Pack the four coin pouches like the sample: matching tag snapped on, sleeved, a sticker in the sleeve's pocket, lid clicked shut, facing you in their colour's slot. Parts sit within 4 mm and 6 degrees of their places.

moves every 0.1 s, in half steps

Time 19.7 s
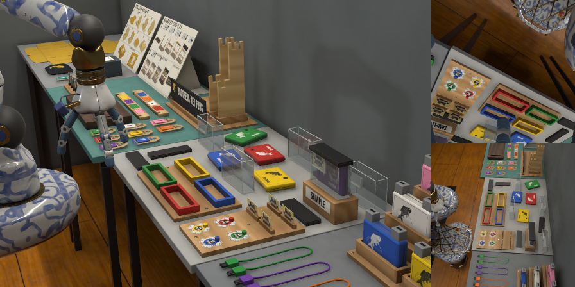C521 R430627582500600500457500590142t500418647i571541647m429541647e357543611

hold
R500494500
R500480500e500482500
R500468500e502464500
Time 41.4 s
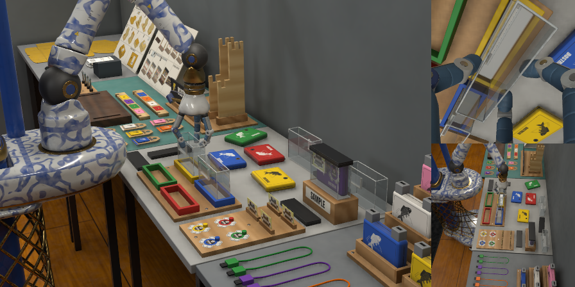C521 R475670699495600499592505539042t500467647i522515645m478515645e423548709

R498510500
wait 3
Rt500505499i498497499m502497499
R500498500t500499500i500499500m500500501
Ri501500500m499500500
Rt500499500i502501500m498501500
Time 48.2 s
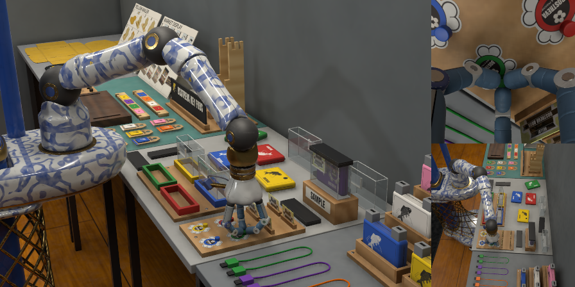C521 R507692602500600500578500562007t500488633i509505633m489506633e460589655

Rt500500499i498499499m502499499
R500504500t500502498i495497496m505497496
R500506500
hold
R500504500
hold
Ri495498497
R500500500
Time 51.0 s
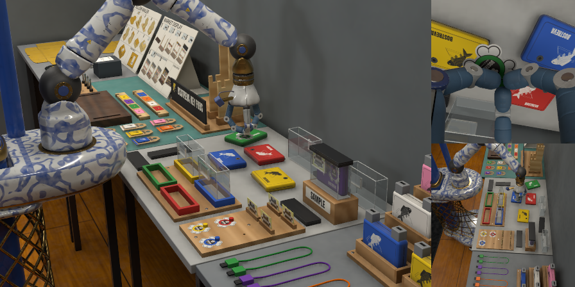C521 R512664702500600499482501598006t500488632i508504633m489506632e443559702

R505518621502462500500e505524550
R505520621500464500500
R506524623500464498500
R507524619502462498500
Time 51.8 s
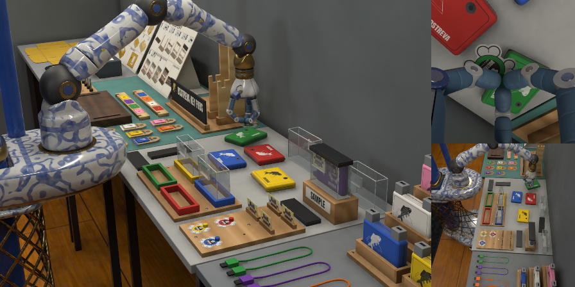C521 R515675757500600499431500572006t500488632i508504633m489506632e448578724

R506532613502464500500
R505534607502466500500
R504530578502476498500
R503524549502486498500
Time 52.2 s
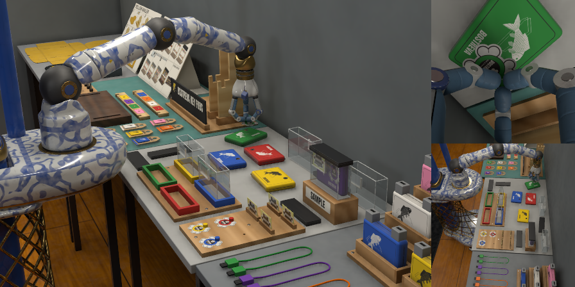C521 R515682779500600499416500553006t500488632i508504633m489506632e452598733

R504512523502492498500
R503504507
hold
R500498500
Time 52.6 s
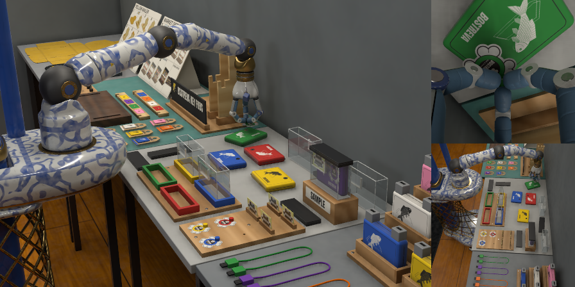C521 R516683782500600500414500550006t500488632i508504633m489506632e452603735

hold
hold
R500506500500506500500
R498514498498510500500
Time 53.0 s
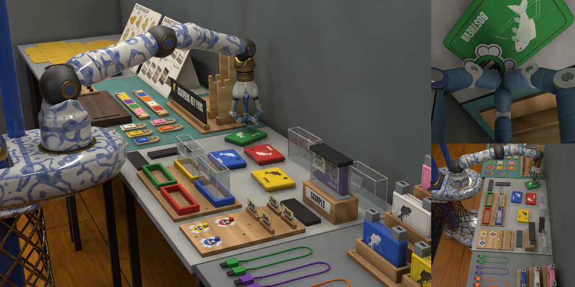C521 R516684782500600500415500552006t500488632i508504633m489506632e452603735

R498520500
R498522500500502500500
R500518500
R500512500
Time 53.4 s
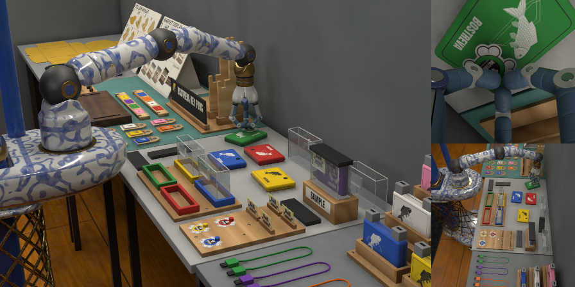C521 R515688782500600500416500555006t500488632i508504633m489506632e452605735

R500512500
R500514500
R500518500
R500524500
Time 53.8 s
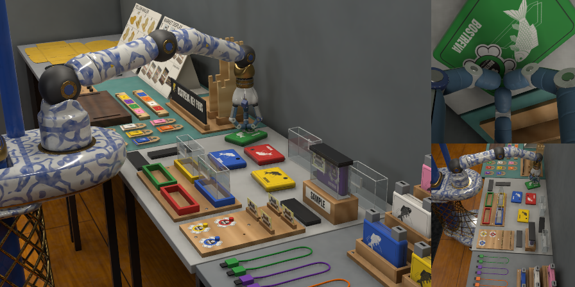C521 R515689782501600500416501555006t500488632i509504632m489506632e452606735

R500526498
hold
R500524500
hold
hold
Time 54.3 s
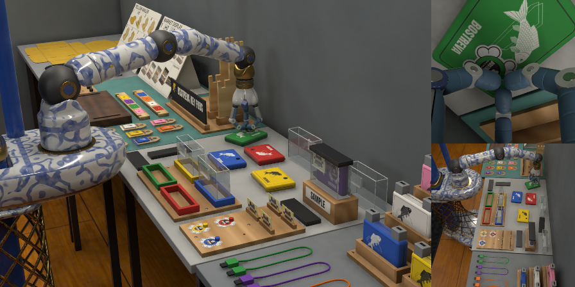C521 R516690782501600500416501555007t500489631i509505631m489506631e452606735

R498512500t500503499i495497498m505497498
R498504500t500500501i499500500m501500500
R498500500t500499500i501500500m499500500
R500498500t500498500i502501500m498501500
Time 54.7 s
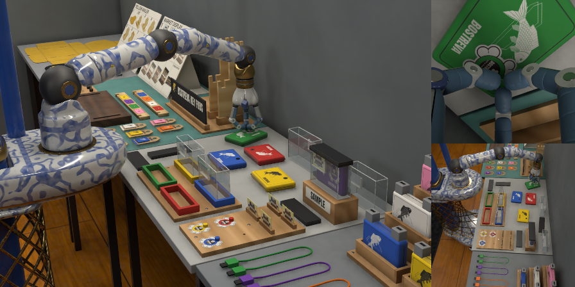C521 R516689782501600500416501555007t500488631i509505631m489506631e452605735

R500496500t500497500i503502500m498502500
Rt500494500i507504500m495503500
Rt500489501i511507501m490506501
Rm492504501
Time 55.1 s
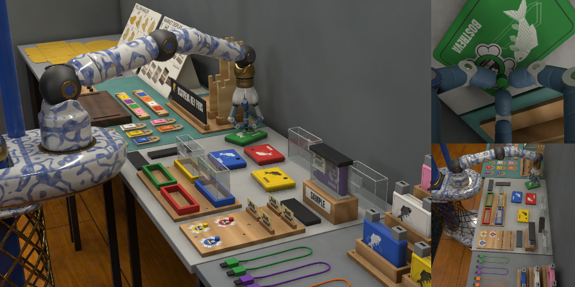C521 R515689782500600500416500555021t500481632i515508631m484510631e452605735

hold
Rm498501501
hold
R499486496
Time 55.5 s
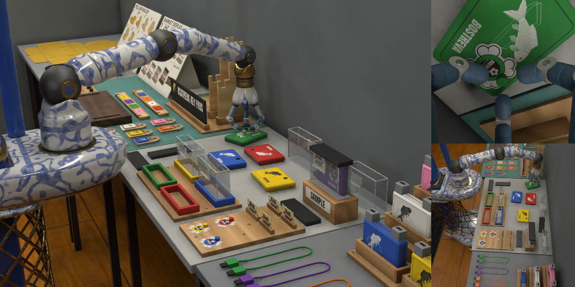C521 R515689782500600500416500555033t500475632i521512632m479512633e452605735

R498468489
R496456465500502500500e490434490
R494454432500504500500
R491456405500506500500
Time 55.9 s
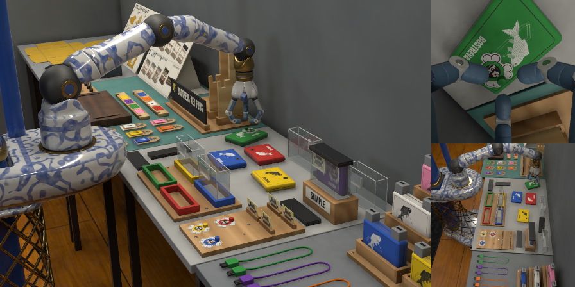C521 R515681774501600500417501556033t500475632i521512632m479512633e450591732

R488460388500506502500
R489462382498508502500
R489466380498508502500
R487470380500506502500
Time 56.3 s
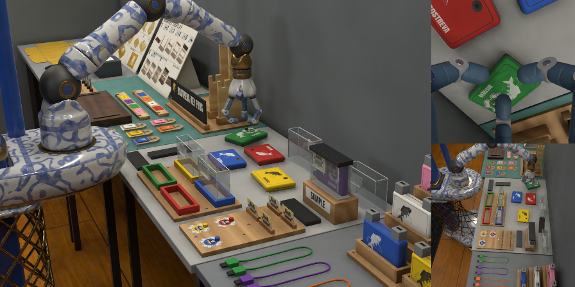C521 R512672749501600500420500560033t500475632i521512632m479512633e447571719

R487470378500506502500
R489472378498508502500e481454448
R489476378498508500500e480462452
R489478380498506500500e485466449
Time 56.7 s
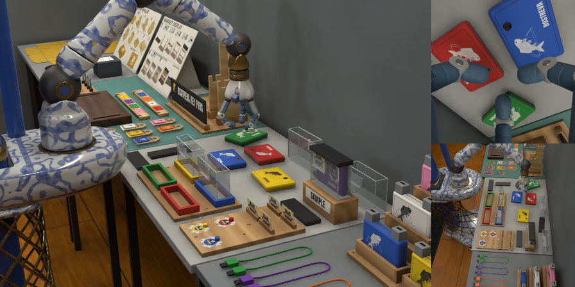C521 R510667722501600500424500565033t500475632i521512632m479512633e442560706

R490478376498506502500e487472447
R489482378500508502500e489478449
R489484380500508502500
R489484378498506502500
